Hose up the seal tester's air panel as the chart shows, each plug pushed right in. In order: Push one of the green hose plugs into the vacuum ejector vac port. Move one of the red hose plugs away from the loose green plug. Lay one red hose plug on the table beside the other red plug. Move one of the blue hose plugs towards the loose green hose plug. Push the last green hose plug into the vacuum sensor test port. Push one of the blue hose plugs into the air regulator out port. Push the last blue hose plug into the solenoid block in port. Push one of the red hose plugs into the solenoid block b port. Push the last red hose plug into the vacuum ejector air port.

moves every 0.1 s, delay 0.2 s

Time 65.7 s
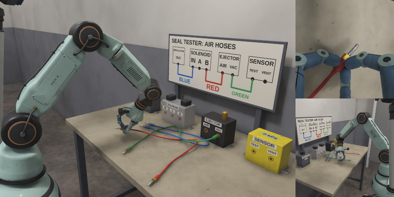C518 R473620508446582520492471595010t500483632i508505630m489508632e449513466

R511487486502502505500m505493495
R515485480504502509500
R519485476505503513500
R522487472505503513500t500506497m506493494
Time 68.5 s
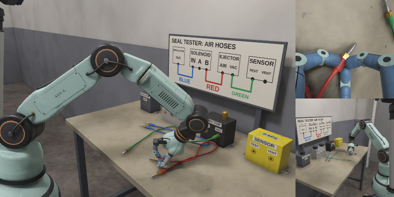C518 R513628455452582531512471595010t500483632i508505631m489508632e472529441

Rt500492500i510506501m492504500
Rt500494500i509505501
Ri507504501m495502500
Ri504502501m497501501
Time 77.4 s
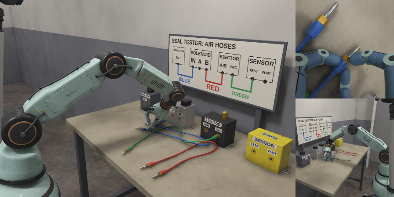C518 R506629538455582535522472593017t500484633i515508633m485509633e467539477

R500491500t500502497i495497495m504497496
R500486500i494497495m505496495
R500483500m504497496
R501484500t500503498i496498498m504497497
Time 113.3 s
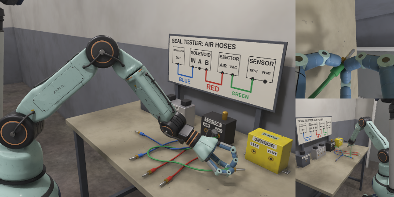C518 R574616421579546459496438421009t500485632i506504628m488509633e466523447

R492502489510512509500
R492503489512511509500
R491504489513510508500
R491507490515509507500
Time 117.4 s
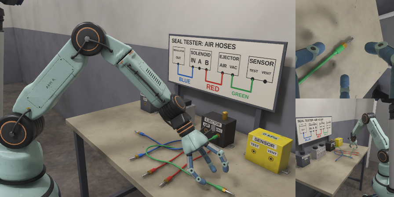C518 R556617417552575459475467409073t500456646i538522646m462522646e457514445

R512513491504503505500t500508494i491495496m510495496
R511514491504503505500t500505498i491495499m509495499
R509513493503502503500t500504499i496497500m505498500
R507512495t500504500i496497500m504498500
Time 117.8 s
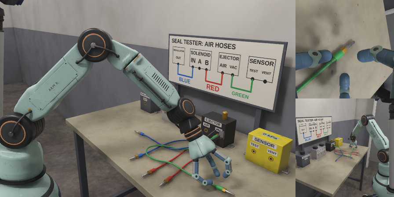C518 R560622414546580461474470408042t500470633i525514633m475514633e463519443

R504512496501501501500t500505500
R502511498t500503500i499500500m500499500
R501508499t500504498i497499498m503498498
R500505499t500505498i494497497m506497497
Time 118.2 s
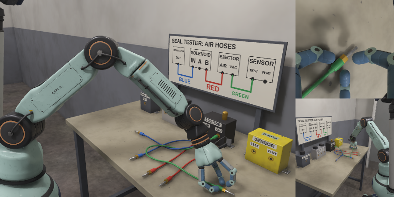C518 R563627411542582462472472408029t500475633i519510633m481511633e468524441

R500505498499500500500t500505498i493496496m507496496
Rt500504499m506497497
Rt500498503i504502503m496502503
hold
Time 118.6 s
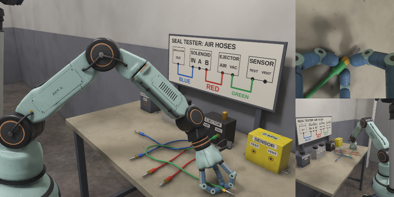C518 R563629411542583463472473408020t500480630i515509631m485509631e469525441

Rt500496504i505503503m494503503
Rt500503502i497498501m503498501
Rt500505501
Rt500506500
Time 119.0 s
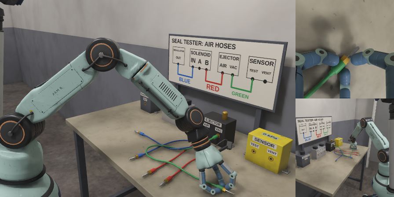C518 R563629411543582462472472408022t500481632i517510633m484510632e469525441

R500502499t500505500i495497500m504497500
R500500499t500500499i498499499m501499499
R500496499t500502498i496498497m504497497
R500490499t500503497i495498496m505496495
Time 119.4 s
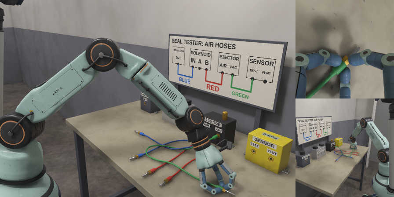C518 R563629411542582462472472408015t500485633i514508633m487508633e469525441

R500485500t500504498i495497497m506496496
R500482500
R500485500
R501490500
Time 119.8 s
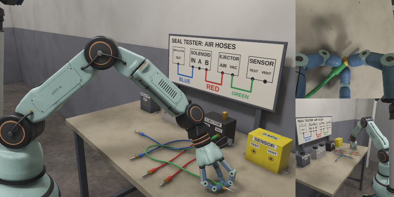C518 R563625411542582462472472408013t500485632i512507632m488508632e467523441

R501495500t500504498
hold
hold
R499498500498499499500i495497496
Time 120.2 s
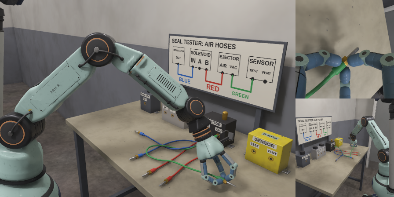C518 R563620411542582462472472408013t500485632i512507633m488508632e465521441

R499495500495498498500t500505497i494497496m506496496
R500491501491497497500
R501489502487495495500
R502489504486493494500m506495496
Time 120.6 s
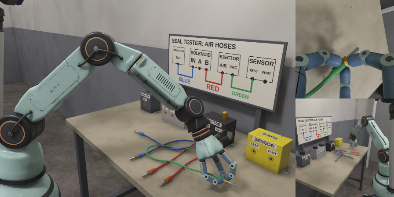C518 R563619411544580459473469409013t500486632i512507633m488508633e465520442

R503490506487492493500
R505493507488491492500
R506494508489489491500
R507494510491488491500
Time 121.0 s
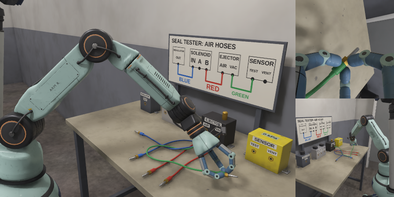C518 R564614412555567450478453414013t500486632i512507633m488508633e462518445

R507494510493487491500
R507494509495485490500
R507494508497484490500i494496495m507495495
R507494508500484492500t500506496m508494494
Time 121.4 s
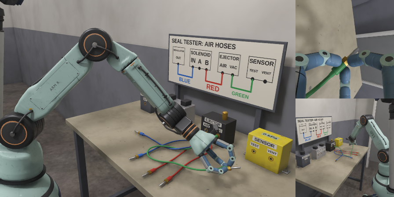C518 R567612416569553451485445418012t500486632i512507633m488508633e462518447

R507494509502484493500t500507496i492495494m509494494
R507494508503484494500
R507495508505483495500
R507497507506483497500
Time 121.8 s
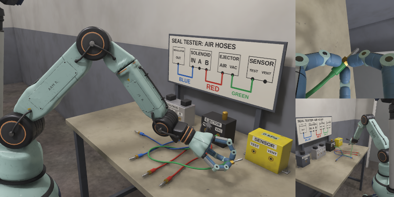C518 R571608420586541471498444417012t500486632i512507632m488508632e461517444

R508499507506483499500
R508501507506483501500
R508504507506483503500
R508505507506483504500
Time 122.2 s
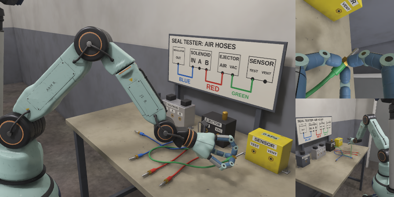C518 R574607425592538496517451415012t500486632i511506632m488508632e462517439

R508505506505483506500
R508505506502484507500
R508505507500484508500
R508504507499484509500
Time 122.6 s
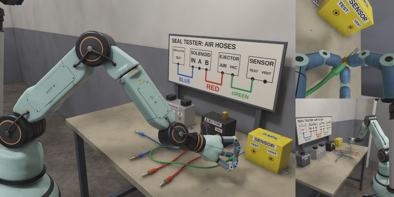C518 R577609429587543522541460418012t500486632i511506632m488508633e465520433

R508505507497485510500
R508505507494487509500
R507505507492487508500t500506496i494496495m507494494
R507505508490488508500t500504497i496497496m506495495
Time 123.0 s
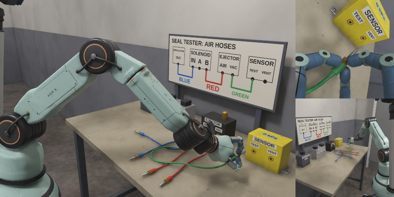C518 R580611432576553538561465429012t500486632i511506632m488508633e469525428

R509505509490489507500
R512506510492492505500t500505497i496497497
R515507512495495503500m506495496
R516507514497497502500
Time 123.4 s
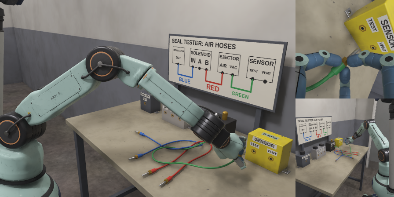C518 R584614436559568543578465448012t500485632i511506632m488507632e473530428

R517508514
R514506511
R509504506
R504501503
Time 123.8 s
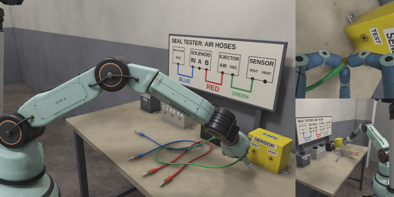C518 R590617442554573542582466454012t500485632i511506632m488507633e478538430

hold
hold
hold
R503502502
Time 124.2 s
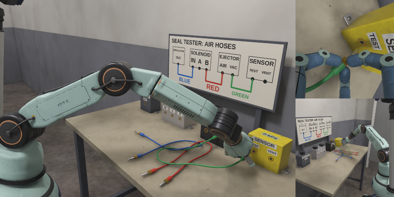C518 R593618444554572542582465454012t500485632i511506632m488507633e479541431

R506503504501499499500
R507503505
R506502504500499499500i497497498m506495495
R504502503500499500500
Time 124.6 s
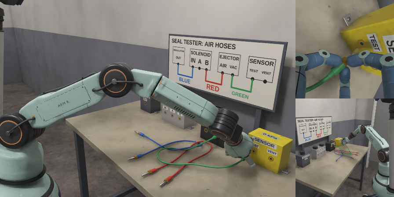C518 R594619445555572543582465454012t500485632i511506632m488507633e480543431

R503501502
R503500502
R504500503
R504500503
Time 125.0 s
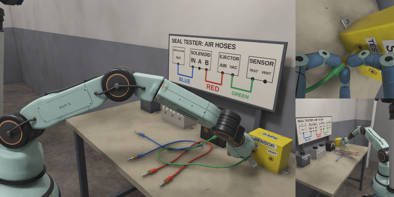C518 R596620446554572544582465455012t500485632i511506632m488507632e482546431

R503500502
R503501502
R502501501
R502499501501500498500
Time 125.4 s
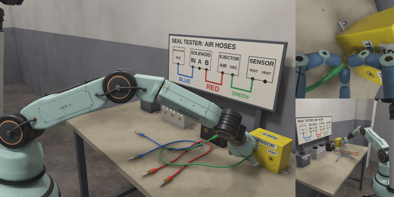C518 R597619447554572544582465455012t500485633i511506632m488507632e482547431

R502497501503500496500t500507495m507494494
R502496502505500493500i496497498m508493494
R503497502506499492500i495496496m509493493
R503498502507500491500t500505497i498498498m506494496
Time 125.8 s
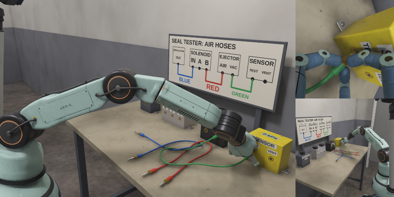C518 R598619448556569545581464454012t500485632i511506632m488507632e482547431

R503499502507500490500t500506497i497498497m507494495
R504499503507500491500i496498497
R505500503506500493500t500508496i494498495m509494494
R504499503503500495500i496499497
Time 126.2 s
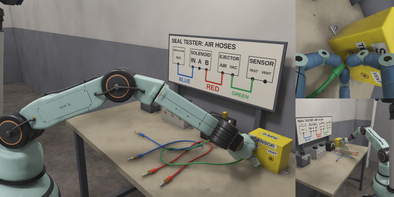C518 R599618448563558551577459451011t500485632i511505632m487507632e482546430

R502500502i497499498
R502500502i499499500
hold
hold
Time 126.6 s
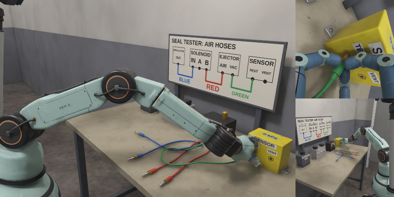C518 R600617449568549554573455448009t500485633i507504629m487507632e482546429

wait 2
Rt500507496m507494495
Rt500503498m503498498
Rt500499500i501500500m499500500
Rt500497500i503502500m497502500
Rt500495500i505503500m496502500
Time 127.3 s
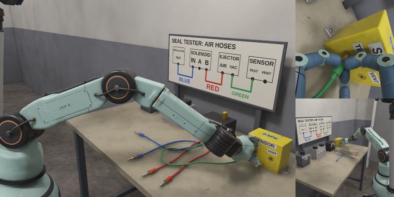C518 R600617449568549554573455448009t500485633i507503629m487507632e482547429

hold
hold
Rt500500499i503502501
Rt500501500i504503503
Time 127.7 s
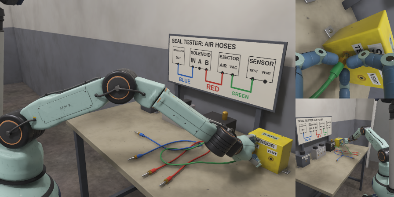C518 R600617449568549554573455448018t500480633i511505629m484509632e482547429

R497501498500500501500i504503503
R494501496500500502500
R491501494499501502500
R489502492498501503500i501501501
